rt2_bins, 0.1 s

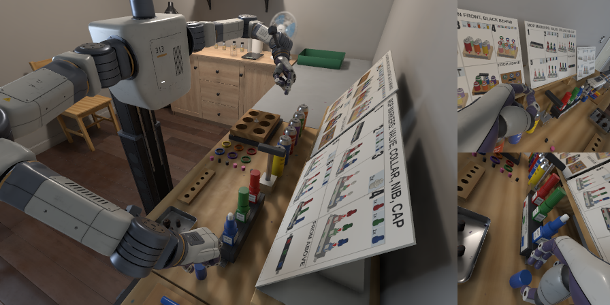R 489 -413 68, 0 0 -100, 38 93 0, 36, tips 15 21 124, 24 72 125, 6 72 125, -10 40 66, -22 39 60. L 455 154 284, -26 -72 -64, -94 34 0, 0, tips 33 -78 95, 28 -110 121, 5 -40 64, -9 -38 59, -22 -37 55. Base. Camera 684 -635 601, -37 71 -60, 89 46 -1

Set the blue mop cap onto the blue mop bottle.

0 128 128 123 128 128 128 159 128 128 128 128 128 128 128 128 128 128 128 128 128 128 128 128 128 128 128 128 128 255 128 128 128 128 128 128 128 128 128 128 128 128 128 128 128 128 128 128
